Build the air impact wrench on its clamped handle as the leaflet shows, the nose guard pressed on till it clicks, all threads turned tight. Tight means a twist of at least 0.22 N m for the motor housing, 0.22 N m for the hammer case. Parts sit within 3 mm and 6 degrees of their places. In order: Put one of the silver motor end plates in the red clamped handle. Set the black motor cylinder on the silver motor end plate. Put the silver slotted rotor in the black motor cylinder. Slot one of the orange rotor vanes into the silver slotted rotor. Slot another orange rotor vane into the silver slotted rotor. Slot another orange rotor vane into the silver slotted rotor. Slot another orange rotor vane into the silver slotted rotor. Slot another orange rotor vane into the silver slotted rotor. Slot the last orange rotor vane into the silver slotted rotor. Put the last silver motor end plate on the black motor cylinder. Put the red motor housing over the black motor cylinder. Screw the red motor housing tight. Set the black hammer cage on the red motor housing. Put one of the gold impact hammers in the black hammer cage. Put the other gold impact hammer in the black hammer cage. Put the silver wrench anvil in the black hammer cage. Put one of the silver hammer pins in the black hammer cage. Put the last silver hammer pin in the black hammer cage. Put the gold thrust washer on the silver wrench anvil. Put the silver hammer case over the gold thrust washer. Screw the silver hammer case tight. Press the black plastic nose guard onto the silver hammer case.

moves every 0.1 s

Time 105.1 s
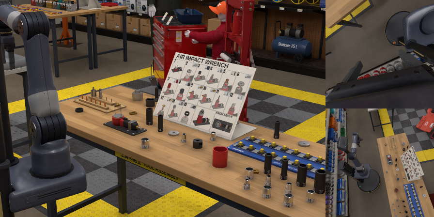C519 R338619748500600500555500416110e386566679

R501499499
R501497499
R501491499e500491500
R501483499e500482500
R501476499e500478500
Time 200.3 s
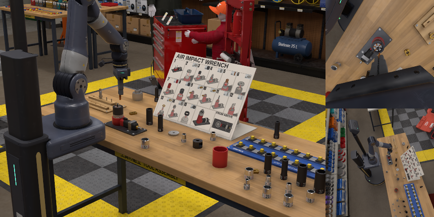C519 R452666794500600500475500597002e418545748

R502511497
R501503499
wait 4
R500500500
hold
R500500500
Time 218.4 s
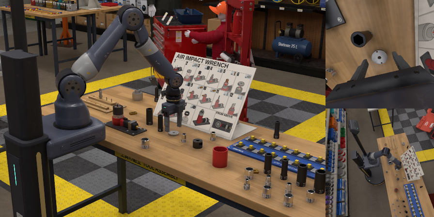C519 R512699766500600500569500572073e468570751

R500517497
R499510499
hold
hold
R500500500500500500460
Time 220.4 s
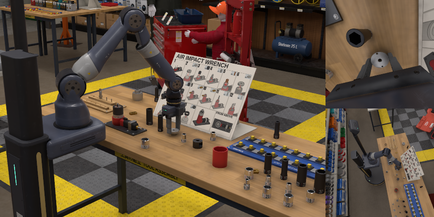C519 R513699765500600500569500572049e468571751

R499454499
R497453500
R493458503
R484466507
R473474511
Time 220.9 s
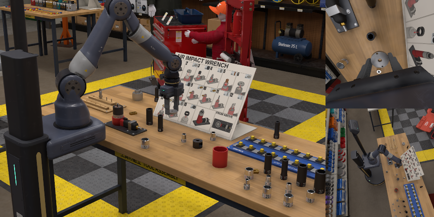C519 R509676767500600500569500572049e453558747

R464484515500501500500
R459491517
R455494518500501501500
R453495519500502501500
R451495520
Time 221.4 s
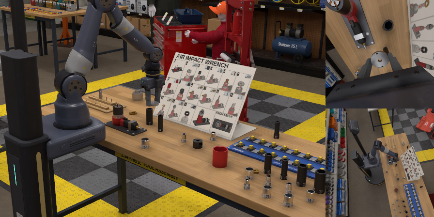C519 R487671776500600500571500570049e437550749

R451494520500502500500
R451494520
R451495520501501501500
R453495519501501501500
R457496518
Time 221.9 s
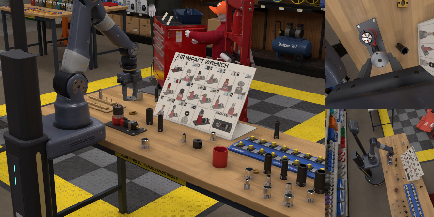C519 R460668788500600500573500569049e422546748

R465499515500501501500
R473504512
R483511507
R492515503
R497510501
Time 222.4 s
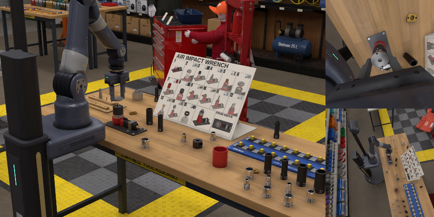C519 R448672793500600500573500568049e419546751

R499503500
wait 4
R501500499
hold
hold
hold
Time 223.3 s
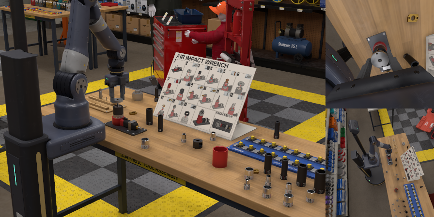C519 R447673793500600500573500568049e420547752

R500501499
R500503499500501500500
R501505499
R501505499
R500505499
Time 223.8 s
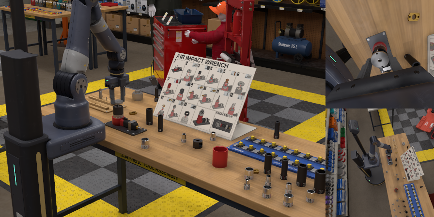C519 R448675793500600500574501567049e421547754

R500505499
R500505500
R500505500
R500505500
R500505499
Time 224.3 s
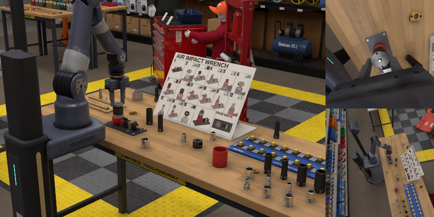C519 R448678793500600500574500567049e423548756

R500504499
hold
hold
hold
R500500499500500500513
hold
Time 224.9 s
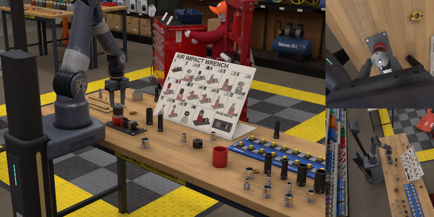C519 R447679793500600500574500567050e423549757

hold
hold
hold
hold
R501489500
R502480499
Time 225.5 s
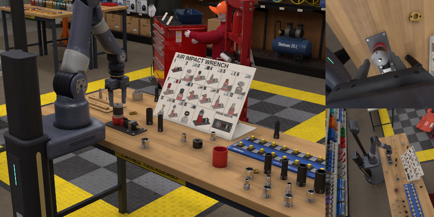C519 R448676793500600500574500567062e422548756

R505476494
R510478490500501500500
R517487484
R524496478500501500518
R531501471500501500500
